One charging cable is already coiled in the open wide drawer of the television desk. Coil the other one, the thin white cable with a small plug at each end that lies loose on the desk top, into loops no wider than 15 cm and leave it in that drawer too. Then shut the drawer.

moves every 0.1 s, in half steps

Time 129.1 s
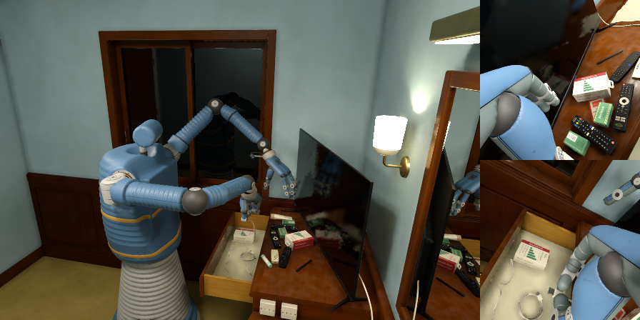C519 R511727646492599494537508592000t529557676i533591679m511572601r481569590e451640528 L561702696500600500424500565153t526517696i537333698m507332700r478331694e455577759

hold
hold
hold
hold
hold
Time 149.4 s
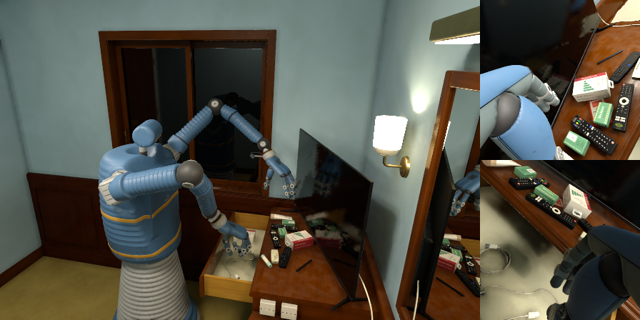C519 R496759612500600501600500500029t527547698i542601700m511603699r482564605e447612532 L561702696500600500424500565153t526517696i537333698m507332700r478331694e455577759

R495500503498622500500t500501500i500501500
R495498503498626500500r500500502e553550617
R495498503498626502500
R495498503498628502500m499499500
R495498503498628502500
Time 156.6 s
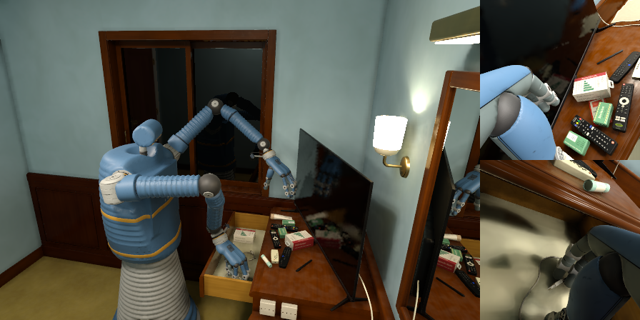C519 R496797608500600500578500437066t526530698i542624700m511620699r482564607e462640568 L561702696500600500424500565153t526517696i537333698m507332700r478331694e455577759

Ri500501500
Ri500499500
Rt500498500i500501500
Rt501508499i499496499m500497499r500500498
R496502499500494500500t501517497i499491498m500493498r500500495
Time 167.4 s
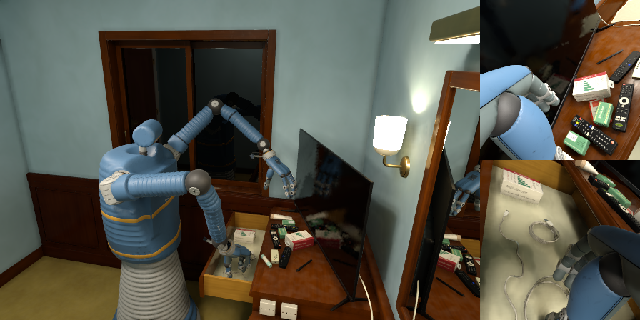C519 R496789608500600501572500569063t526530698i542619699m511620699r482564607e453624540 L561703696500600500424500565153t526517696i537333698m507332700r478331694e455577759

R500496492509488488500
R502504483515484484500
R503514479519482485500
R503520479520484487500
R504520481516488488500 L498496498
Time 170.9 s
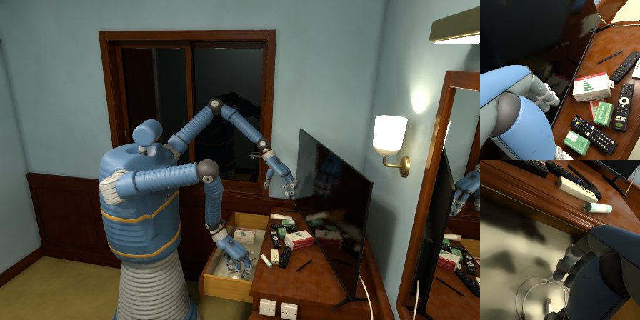C519 R498788609501600501583499444063t527530698i542619699m511620699r482564607e460627573 L561703696500600500424500565153t526517696i537333698m507332700r478331694e455577759

R493500497500622502500e515592503
R494498499500624502500
R494498501500626502500
R496498501500626502500
R496500501502624500500
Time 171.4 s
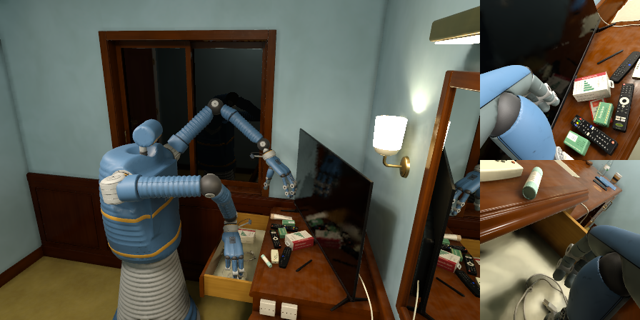C519 R497788609500600500500500400063t527530698i542619699m511620699r482564607e463645575 L561703696500600500424500565153t526517696i537333698m507332700r478331694e455577759

R498498500502624500500
R498498498502624500500
R498498498502622500500
R498498498502604500500
R500498498502580500500
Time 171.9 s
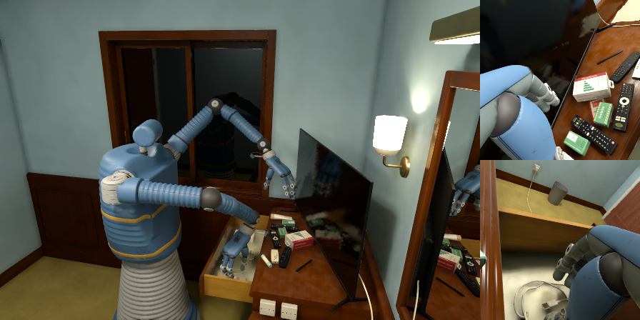C519 R497788609500600499419499441063t527530698i542619699m511620699r482564607e462660572 L561703696500600500424500565153t526517696i537333698m507332700r478331694e455577759

R500498498502546500500
hold
hold
hold
R498496498
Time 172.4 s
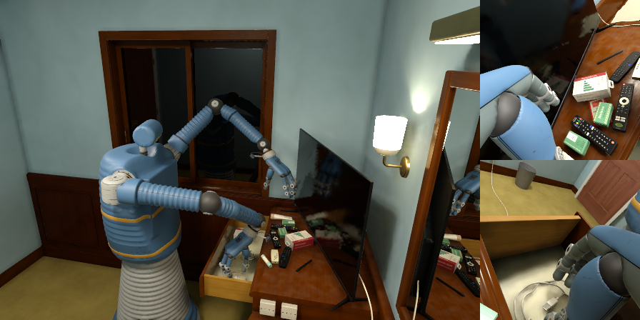C519 R497788609500600500409500459063t527530698i542619699m511620699r482564607e462662569 L561702696500600500424500565153t526517696i537333698m507332700r478331694e455577759

hold
hold
hold
R497496497
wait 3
R498498498500516500500t500504500i500497500m500496500
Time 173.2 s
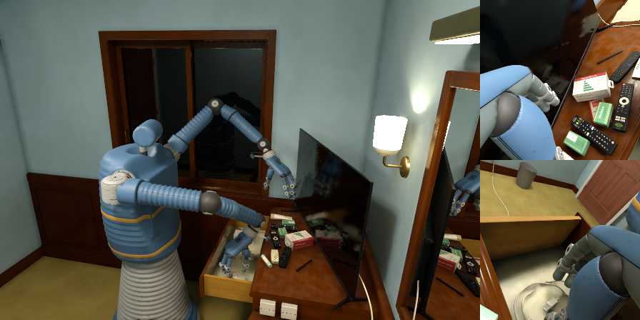C519 R497788609500600500409500459063t527530698i542619699m511620699r482564607e462662568 L561703696500600500424500565153t526517696i537333698m507332700r478331694e455577759

R496498499500530500500t500510500i500490500m500489500
R496498499500542500500t500512498i499496500m500495499r500500498
R498498498502544500500t500502500i500499500m500499500r500501500
R498500498502544500500t500499500i500501500m501500500r500500501
R498504498502542500500t501516497i499490499m500490498r500500498
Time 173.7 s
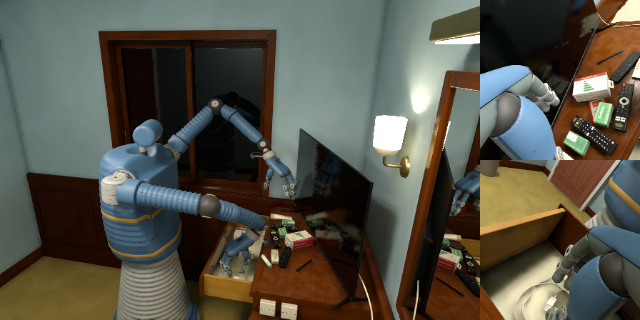C519 R497789609500600500401500486049t527538698i542614699m511613699r482565606e461664563 L561703696500600500424500565153t526517696i537333698m507332700r478331694e455577759

R497510497502542500500t500501500i500498500m500498500r500499500
R496514499502540500500t500499501i500497501m500499501
R496520499502528498500t500508498i500496499m500496499r500500499
R496524499t500498501i501499501m500500501r500501501
R496524499
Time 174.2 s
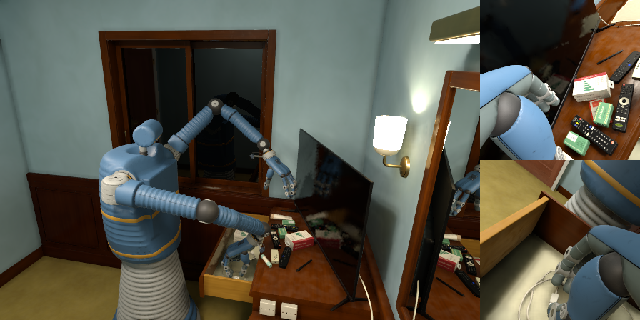C519 R497793609500600500401500512031t527549696i541606699m511606698r482564605e460668558 L561703696500600500424500565153t526517696i537333698m507332700r478331694e455577759

R498522498500500500500
R498520498m500501500
R498516498
R498508498t500499500
hold
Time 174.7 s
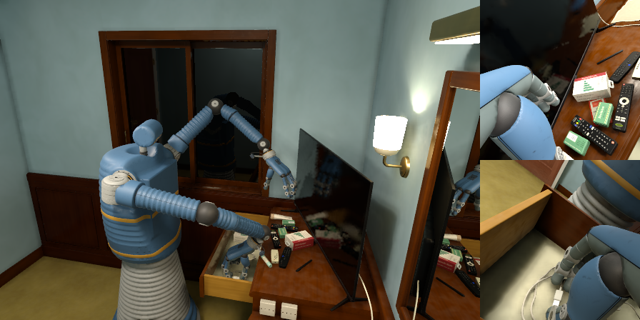C519 R497797609500600500401500512041t527542698i542609700m511609699r482565607e460671559 L561703696500600500424500565153t526517696i537333698m507332700r478331694e455577759

Ri499500499
hold
Rt499498500
R496502499500496500500t499493500i500504500m500504500
R498502498500476500500t499485500i500511500m500510500
R498502498500452500500t499483500
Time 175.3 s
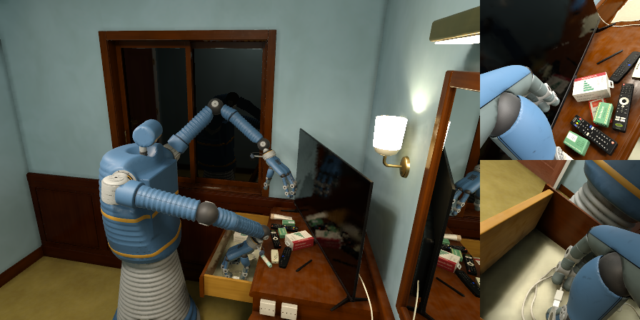C519 R497797608500600500400500508049t526538697i541612699m511613699r482565607e460671560 L561703696500600500424500565153t526517696i537333698m507332700r478331694e455577759

R498502500500416500500t500485500i501510500m500508500
R496502499500390500500t500491500i501507501
R498502498498372500500t500498500e509472584
R499502496498368498500t500505500m500499500
R499502496498368498500t501521498i500492499m500492498r500500497
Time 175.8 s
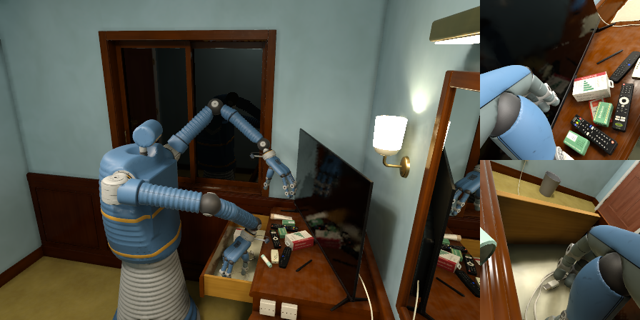C519 R496797609500600501425500434071t526525698i541623700m511621699r482565607e462665574 L561703696500600500424500565153t526517696i537333698m507332700r478331694e455577759

R500502498500368498500t503538493i499483497m499484496r500500495
R500502498500366498500t504548487i498475495m499478493
R498500500500366500500t499487502i501504501m500507502r500500503
R498498500498368500500i502515503m501517505
R498496500498370500500i502520504m501522506
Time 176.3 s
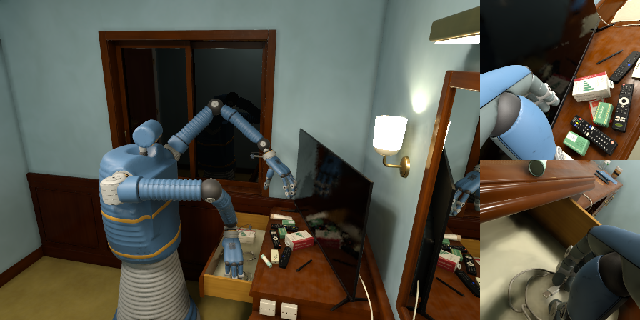C519 R497797609501600500518500402044t527543696i541613698m511613698r482565606e463648577 L561702696500600500424500565153t526517696i537333698m507332700r478331694e455577759

R498500498498374500500t499487502i502513502m501514503r500500501
R496502499500378502500t499492501m501510502e494434493
R492502500500386502500
R491502498500392502500t498494501i500499500
R490502500500398500500i500502500
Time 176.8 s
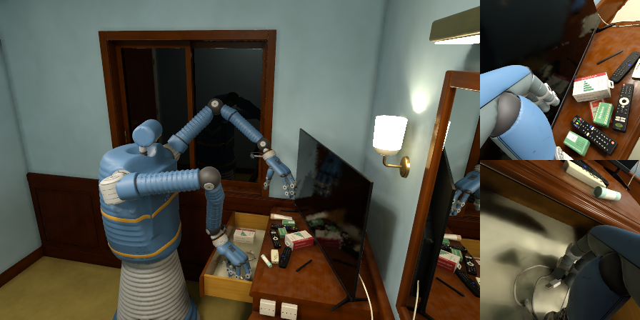C519 R498797609501600500590499456067t527531698i543626700m511624700r482565607e461633574 L561702696500600500424500565153t526517696i537333698m507332700r478331694e455577759

R491502498500400500500t499509499i499495499m500497499r500500498
R491502498500400500500t500520496i498489498m499490497r500500495
R493502495500400500500t501531493i498483497m499484496
R493502495502402500500t502526494i499486498m499486497r500500495
R493500497502404500500t499481503i501504501m500505502r500500504e477522374
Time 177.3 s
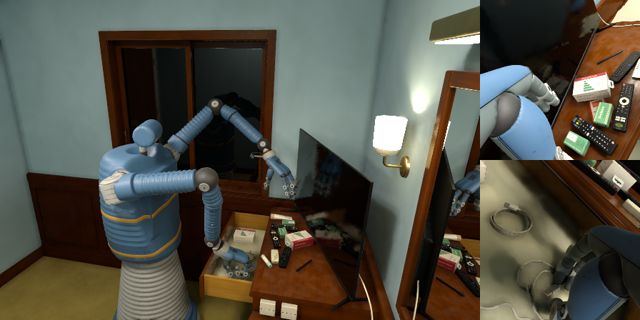C519 R497797609500600500595500532025t529559692i541610698m510609696r482565602e459629558 L561703696500600500424500565153t526517696i537333698m507332700r478331694e455577759

R495498495502414500500t498471506i502511503
R495498495502426500500i502513503
R494502493502452500500t499487502i501509502m501505501
Rt499491501
Rt500492500m501504501
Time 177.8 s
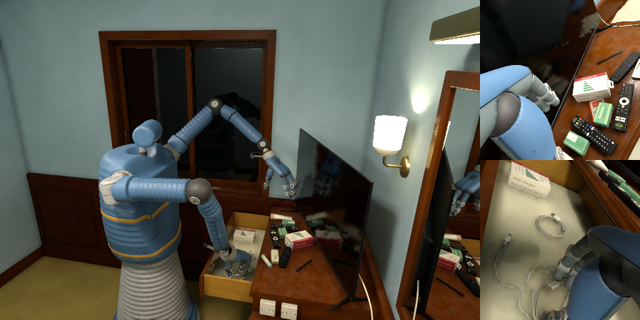C519 R497797609501600500568499574061t527533698i542622701m511617699r482565606e454634537 L561702695500600500424500565153t526517696i537333698m507332700r478331694e455577759

Rm500505501
Rt500492500i501501499
R495504497500498502500t500492501i501500499m500505501
R491502496498486502500m500505501
R486502493500470500500i500499500m500506502
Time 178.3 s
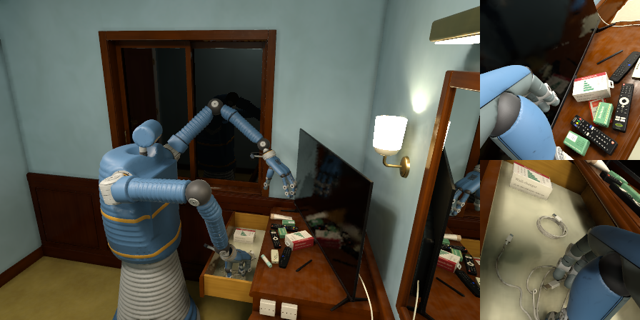C519 R497797609500600500567500574062t526532697i543622700m511618699r482565606e454635536 L561703696500600500424500565153t526517696i537333698m507332700r478331694e455577759

R481502488500458500500t500491501i499498500
R476502483502454500500t500496501i499500500m500503501
R475502481502454500500t500506499i499496499m500497499r500500498
R475502481502454500500t501507499m500496499r500500495
R479502482502454500500t500507499i500496500m500495499
